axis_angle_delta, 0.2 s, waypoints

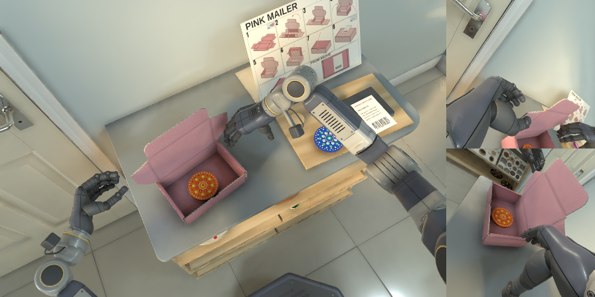R 566 -82 105, 0 0 -100, 33 95 1, 96, tips 15 -13 123, 21 106 124, 4 106 125, -12 107 122, -28 103 103. L 583 279 183, 17 -97 -17, -98 -17 -1, 29, tips 15 -25 125, 21 -69 126, 4 -69 125, -13 -70 121, -28 -72 109. Base. Camera 190 149 915, 43 -17 -89, -46 -88 -6

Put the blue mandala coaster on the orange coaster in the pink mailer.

right position: -1.2 -5.5 -0.8; rotation: -0.02 0.02 -1.00 8.3; thumb: 0.0 0.0 0.0; index: 0.0 0.0 0.0; ring: 0.0 0.0 0.0; little: 0.0 0.2 0.0
left position: 0.0 0.0 0.0; rotation: 0.98 0.03 0.20 0.1; thumb: 0.0 0.0 0.0; index: 0.0 0.0 0.0; middle: 0.0 0.0 0.0; ring: 0.0 0.0 0.0; little: 0.0 0.0 0.0
base: 0.0 0.0 0.0
